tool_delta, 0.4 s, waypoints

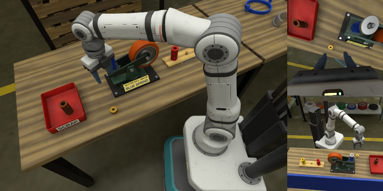R -187 534 477, 1 100 1, 67 -1 74, 55. Base. Camera 741, -5 82 57, 100 6 0

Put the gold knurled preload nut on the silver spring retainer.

R468465657501500499500 B500500500
